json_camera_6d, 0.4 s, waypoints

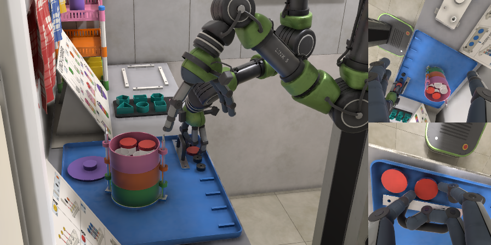R 26 80 1483, 0 90 43, 50 37 -78, 18, tips 0 -34 146, 12 23 148, -12 -22 98. L 34 -11 1035, -2 89 45, -84 23 -49, 126, tips 0 79 143, 12 -78 144, -12 -79 144. Base. Camera 761, 2 -89 -45
{"right": {"position": [0.026, 0.080, 1.483], "rotation": [0.864, -0.213, 0.455, 0.503, 0.374, -0.779], "gripper": 0.018, "thumb": [0.000, -0.034, 0.146], "index": [0.012, 0.023, 0.148], "middle": [-0.012, -0.022, 0.098]}, "left": {"position": [0.034, -0.011, 1.035], "rotation": [0.543, 0.388, -0.745, -0.840, 0.231, -0.492], "gripper": 0.126, "thumb": [0.000, 0.079, 0.143], "index": [0.012, -0.078, 0.144], "middle": [-0.012, -0.079, 0.144]}, "base": [0.000, 0.000, 0.000]}

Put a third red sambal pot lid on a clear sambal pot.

{"right": {"position": [0.009, -0.028, 1.384], "rotation": [0.532, -0.374, 0.760, 0.847, 0.229, -0.480], "gripper": 0.015, "thumb": [0.000, -0.033, 0.146], "index": [0.012, 0.021, 0.148], "middle": [-0.012, -0.022, 0.098]}, "left": {"position": [0.034, -0.012, 1.035], "rotation": [0.543, 0.388, -0.745, -0.840, 0.231, -0.492], "gripper": 0.126, "thumb": [0.000, 0.080, 0.143], "index": [0.012, -0.079, 0.144], "middle": [-0.012, -0.079, 0.144]}, "base": [0.000, 0.000, 0.000]}
